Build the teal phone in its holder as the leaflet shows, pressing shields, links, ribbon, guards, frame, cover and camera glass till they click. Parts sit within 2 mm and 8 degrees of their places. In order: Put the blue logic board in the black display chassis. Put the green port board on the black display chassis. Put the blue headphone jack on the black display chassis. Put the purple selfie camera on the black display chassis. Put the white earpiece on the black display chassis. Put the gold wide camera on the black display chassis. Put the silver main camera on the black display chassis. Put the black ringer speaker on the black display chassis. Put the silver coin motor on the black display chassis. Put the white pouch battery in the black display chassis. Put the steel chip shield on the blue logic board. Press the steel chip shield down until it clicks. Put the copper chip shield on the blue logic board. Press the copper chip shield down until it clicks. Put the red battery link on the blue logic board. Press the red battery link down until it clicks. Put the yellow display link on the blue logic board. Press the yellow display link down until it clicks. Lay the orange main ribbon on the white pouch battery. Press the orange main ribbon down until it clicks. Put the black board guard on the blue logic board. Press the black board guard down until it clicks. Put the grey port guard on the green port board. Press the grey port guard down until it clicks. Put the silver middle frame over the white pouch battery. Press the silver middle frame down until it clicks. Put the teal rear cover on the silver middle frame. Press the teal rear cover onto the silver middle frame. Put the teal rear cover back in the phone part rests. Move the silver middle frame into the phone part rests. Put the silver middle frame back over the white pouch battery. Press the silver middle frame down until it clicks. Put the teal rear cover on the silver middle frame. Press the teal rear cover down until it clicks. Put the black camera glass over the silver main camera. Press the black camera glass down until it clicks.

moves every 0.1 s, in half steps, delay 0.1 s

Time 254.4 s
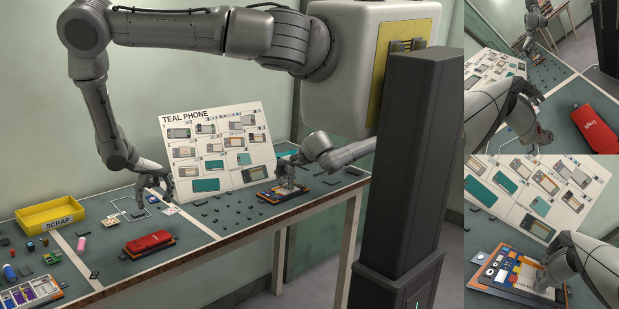C521 R549667603489599501449494586001t517537622i519562624m507547580r489544571e651603605 L449648534500600500423500436063t512489634i525409635m506410635r489457572e431521481

Rt500504500i500495500
Rt500503501i500496501
Rt500503501i500496501
R504504499500500500500t500501500i500499500
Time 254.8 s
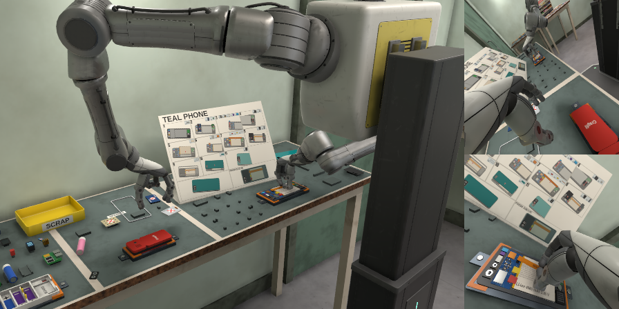C521 R548667603489599501449493586000t518540623i519558624m507547580r489544571e651603605 L449648534500600500423500436063t512489634i525409635m506410635r489457572e431521481

Rt501504499i501496498m500500497r500500498
Rt501505498r500500497
Rm500500496r500500497
R504500501m500500497r500500497
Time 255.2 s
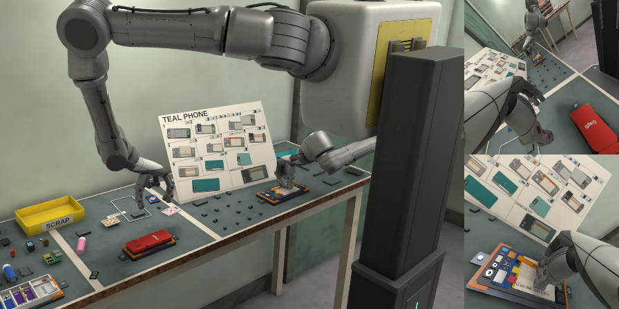C521 R548667603489599501449493586000t518540622i520558624m507547577r489544568e651603605 L449648534500600500423500436063t512489634i525409635m506410635r489457572e431521481

R504494501
R504488499m500500497r500501497
R502484499498498501500
R502488499496496501500
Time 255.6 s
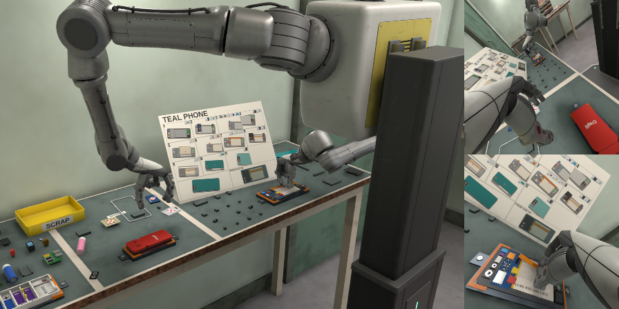C521 R549666603489599501449494586000t518541622i520558624m507547573r489545565e651602605 L449648534500600500423500436063t512489634i525409635m506410635r489457572e431521480

R500492500494494502500
R500494500494492500500
R502494499494492500500
R502498499496494499500
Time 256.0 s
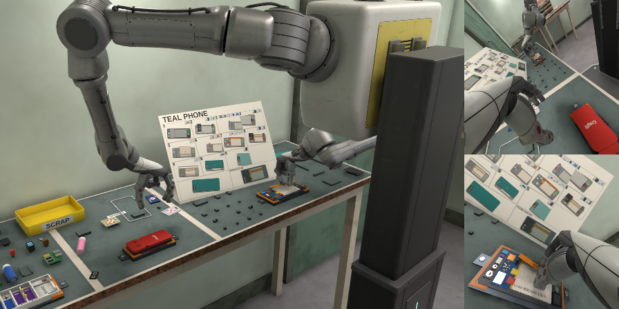C521 R548664603489599496445497583000t518541622i520558624m507547573r489545565e652600608 L449648534500600500423500436063t512489634i525409635m506410635r489457572e431521480

R502498499
R502498499498498501500
hold
hold
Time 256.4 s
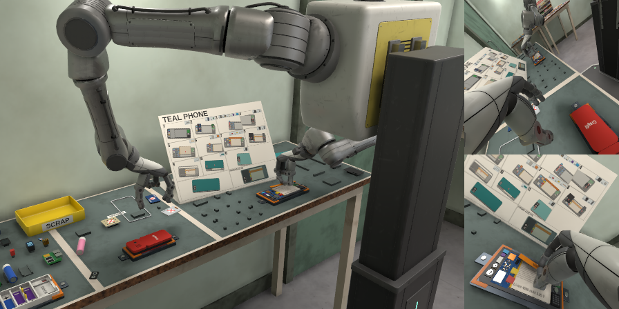C521 R549664603489599494443499582000t518541622i520558624m507547573r489545565e653599609 L449648534500600500423500436063t512489634i525409635m506410635r489457572e431521480

hold
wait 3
R502502499500492500500
R500504500501484502500e500482521
R501504502501478502500
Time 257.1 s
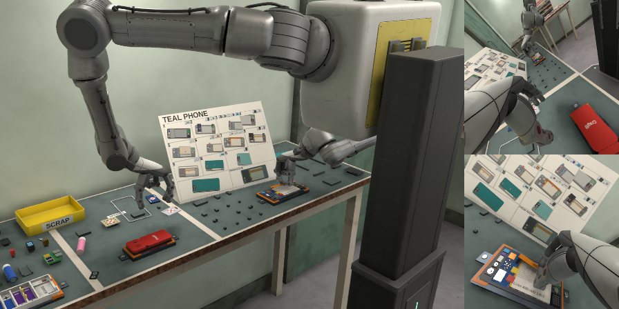C521 R548665603489599494439498579000t518541622i520558624m507547573r489545565e653597610 L449648534500600500423500436063t512489634i525409635m506410635r489457572e431521480

R501502502501480502500
R502506499500486500500
R502508499
R502508499
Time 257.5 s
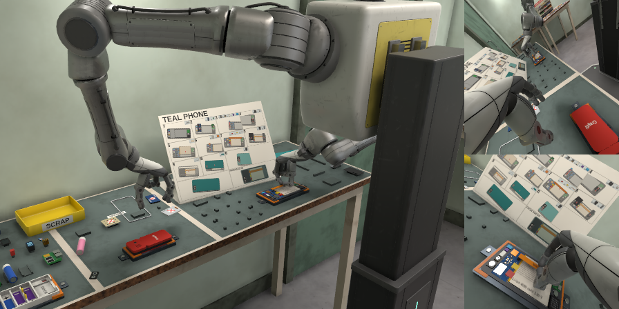C521 R548666604490599493431498572000t518541622i520558624m507547573r489545565e654595613 L449648534500600500423500436063t512489634i525409635m506410635r489457572e431521480

R502506499
hold
hold
hold
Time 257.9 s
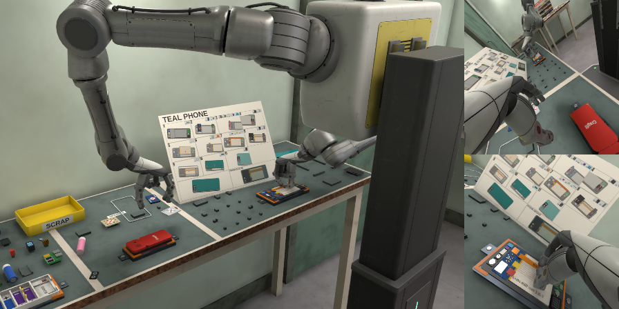C521 R548667604490599493431498573000t518541622i520558624m507547573r489545565e654595612 L449648534500600500423500436063t512489634i525409635m506410635r489457572e431521480

Rm500501500
Rt500501499i500500499m500500501r500500501
Rt499496500i499506500m500500502r500499504
Rt499492500i498511500m500500502r500499506
Rt499491501i498511501m500500502r500499505
Rm500500502
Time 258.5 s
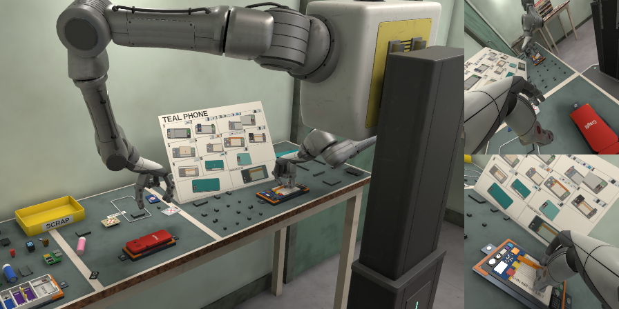C521 R548667604490599493431498573008t517533622i518568624m507547575r489544571e654595612 L449648534500600500423500436063t512489634i525409635m506410635r489457572e431521480

Rt500498500m500500502r500500501
Rm500500502
Rm500500502
R502494499m500500502
R502488499m500500502
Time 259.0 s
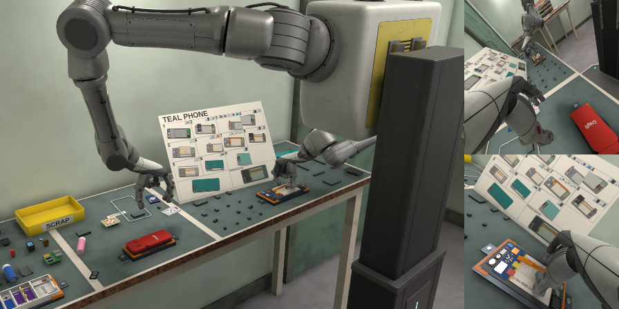C521 R548667604490599493431498573009t517532622i518569624m507547578r489544571e654595612 L449648534500600500423500436063t512489634i525409635m506410635r489457572e431521480

R500486500m500500502
R502488499t500498500i500501500
R516490504498502492500t500497500i500502499
R531492507495504485500
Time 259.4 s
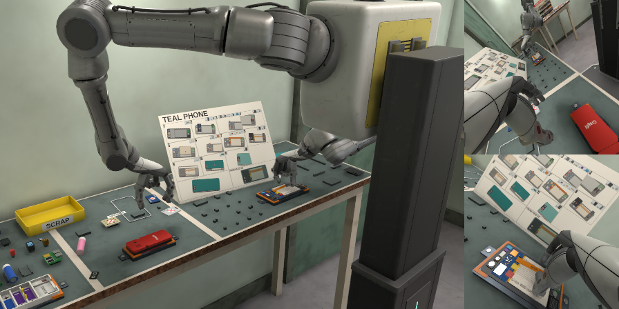C521 R549665604491599493432499573011t516531622i518570624m507547580r489544571e654594613 L449648534500600500423500436063t512489634i525409635m506410635r489457572e431521480

R541492511495506478500
R541494511495506478500e493476525
R534494508496506480500
R528494508497504484500
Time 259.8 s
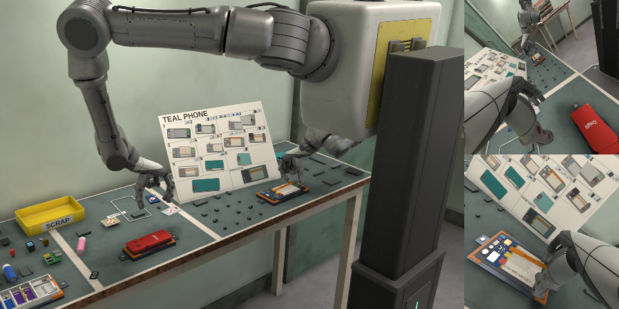C521 R558663606505599489435511576013t516530622i518571623m507547580r489544571e654589618 L449648534500600500423500436063t512489634i525409635m506410635r489457572e431521480

R520496504496502489500
R513498500498502492500
R506498500
hold
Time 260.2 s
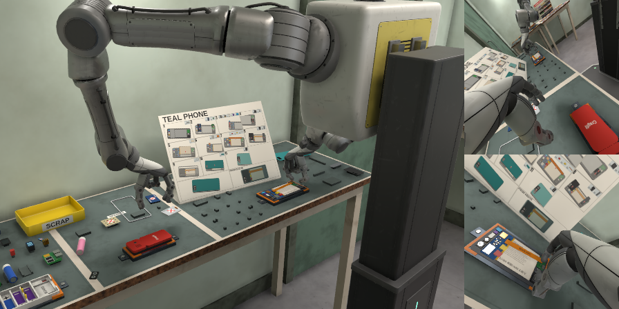C521 R561663606510599487437516576013t516530622i518571623m507547580r489544571e654588619 L449648534500600500423500436063t512489634i525409635m506410635r489457572e431521480

hold
hold
R494502502500498500500
R489504505
R491508505
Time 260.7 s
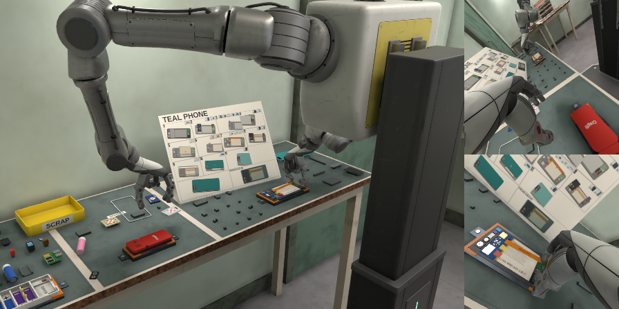C521 R559664607511599487437517576013t516530622i518571623m507547580r489544571e653588619 L449648534500600500423500436063t512489634i525409635m506410635r489457572e431521480

R496510501
R501510498
R501508498
R502508499
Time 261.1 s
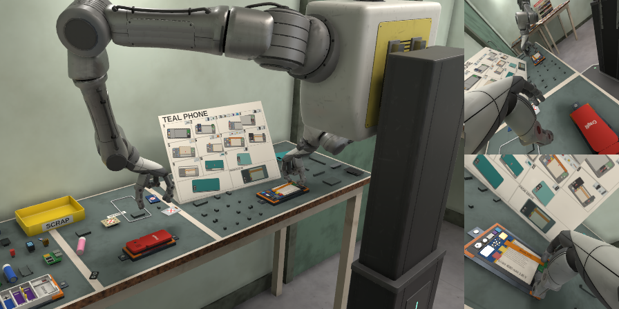C521 R559666607511599487437517576013t516530622i518571623m507547580r489544571e652589619 L449648534500600500423500436063t512489634i525409635m506410635r489457572e431521480

R502508499
hold
Ri499501501
R505502496i499502502
hold
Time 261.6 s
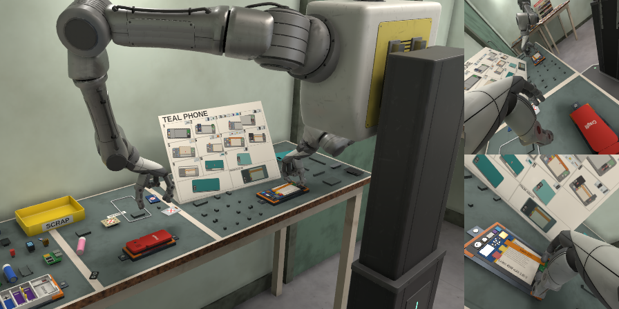C521 R558667607510599488437516576013t516530622i518570622m507547580r489544571e652590618 L449648534500600500423500436063t512489634i525409635m506410635r489457572e431521480

R506502494
Ri499503502
R507504496
hold
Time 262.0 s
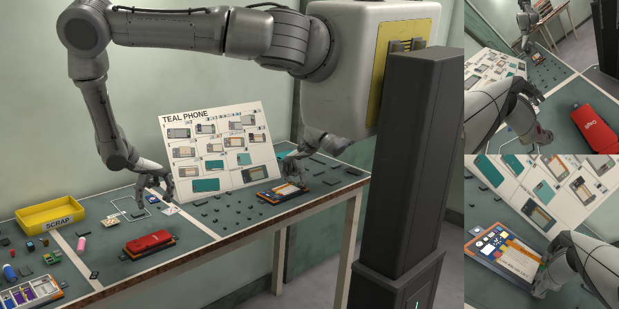C521 R559666607510599488437516576013t516530622i518571623m507547580r489544571e653590618 L449648534500600500423500436063t512489634i525409635m506410635r489457572e431521480

R505500496
R503494497
R504490499
R504488501
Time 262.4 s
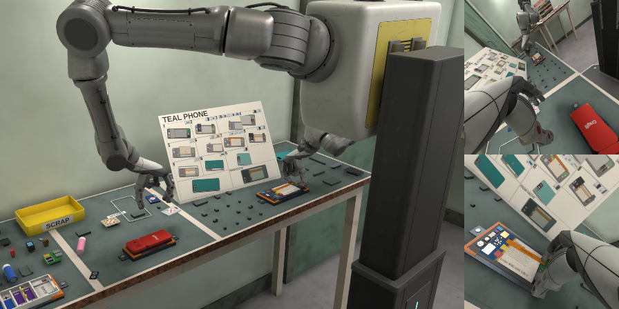C521 R559665607511599487437516576014t516530622i517573625m507547580r489544571e653589618 L449648534500600500423500436063t512489634i525409635m506410635r489457572e431521480

R506486500i500499499
R508486498
hold
R504496499i500499500
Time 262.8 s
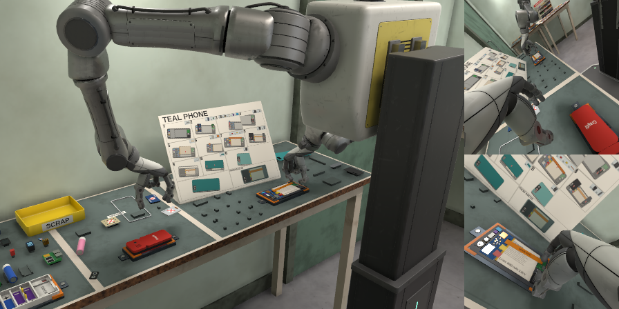C521 R560663606511599487437516576014t516530622i517573624m507547580r489544571e654588619 L449648534500600500423500436063t512489634i525409635m506410635r489457572e431521480

hold
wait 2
R496502501
R490504503
R492506502e487500506
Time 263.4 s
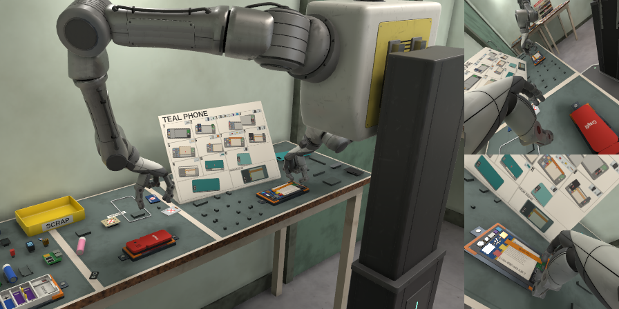C521 R560664607511599487437517576013t516530622i518572624m507547580r489544571e653589619 L449648534500600500423500436063t512489634i525409635m506410635r489457572e431521480

R496508501
R502510499
R502510499
R504508499
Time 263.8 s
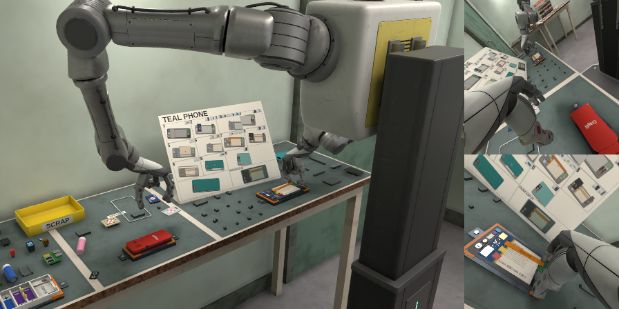C521 R559666607511599487437517576013t516530622i518572624m507547580r489544571e652589619 L449648534500600500423500436063t512489634i525409635m506410635r489457572e431521480

R501508498
hold
hold
R505504496
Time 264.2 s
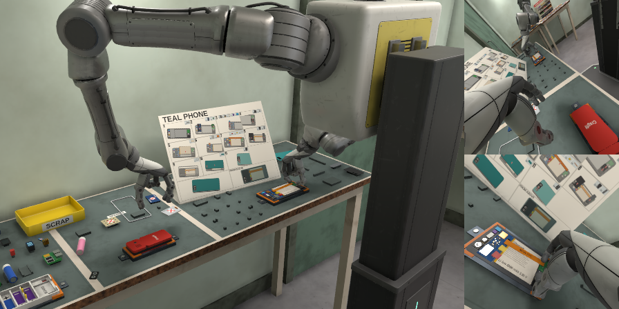C521 R559666607510599488437516576013t516530622i518571623m507547580r489544571e652589619 L449648534500600500423500436063t512489634i525409635m506410635r489457572e431521480

hold
R506504494i500502501
R506504494
hold
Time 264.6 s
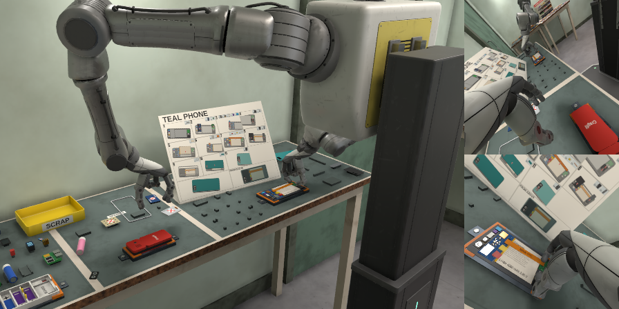C521 R559666607510599488437516576013t516530622i518571623m507547580r489544571e653590618 L449648534500600500423500436063t512489634i525409635m506410635r489457572e431521480

R505502496
R504498499i499502502
R504494499
R504490499
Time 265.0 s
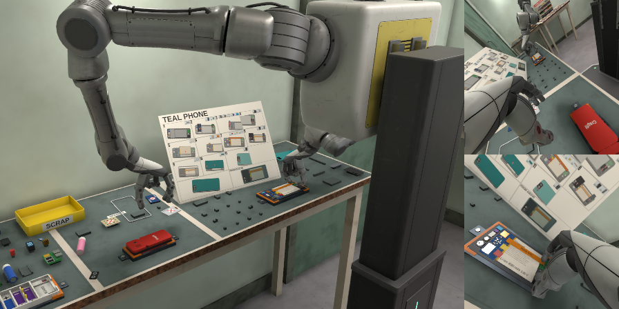C521 R559666607510599487437516576014t516530622i518572624m507547580r489544571e653589618 L449648534500600500423500436063t512489634i525409635m506410635r489457572e431521480

R504486499
R506486498i500499499
R508488500
R506492498
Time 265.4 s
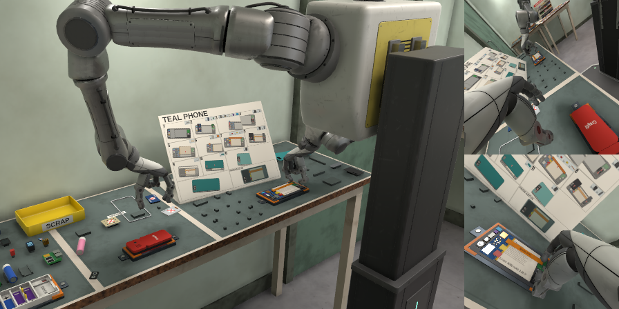C521 R560664607511599487437516576014t516530622i518572624m507547580r489544571e654588619 L449648534500600500423500436063t512489634i525409635m506410635r489457572e431521480

hold
R502498499
hold
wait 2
R471500473
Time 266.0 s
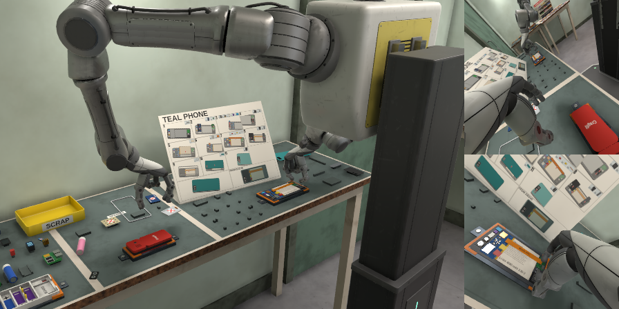C521 R560663607511599487437517576013t516530622i518572624m507547580r489544571e654588619 L449648534500600500423500436063t512489634i525409635m506410635r489457572e431521480

R441502449e434548489
R421502434e413558483
R427500439e418552479
R454502460e447532483
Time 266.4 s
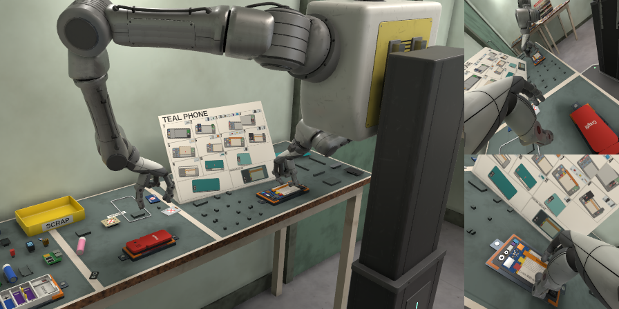C521 R547664596511599487437517576013t516530622i518572624m507547580r489544571e640598616 L448648534500600500423500436063t512489634i525409635m506410635r489457572e431521480

R484504482e479514494
R501504498
R504506501
R502506501
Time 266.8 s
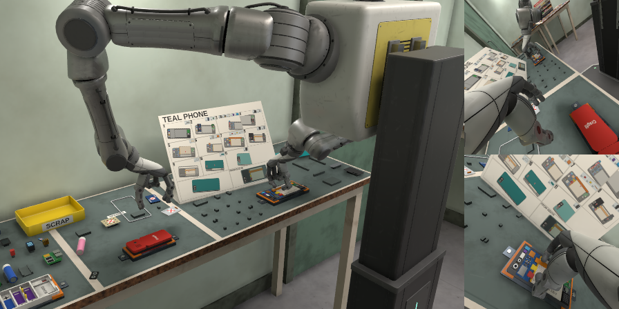C521 R544665594511599487437517576013t516530622i518572624m507547580r489544571e637600614 L449648534500600500423500436063t512489634i525409635m506410635r489457572e431521480

R502506501
R502506499
R502506499
R502508499
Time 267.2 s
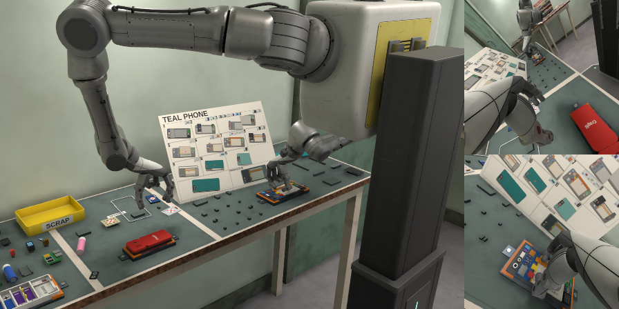C521 R544666594511599488437516576013t516530622i518572623m507547580r489544571e637601614 L448648534500600500423500436063t512489634i525409635m506410635r489457572e431521480

R504510499
R504516499
R503522497
R505528496i499503503
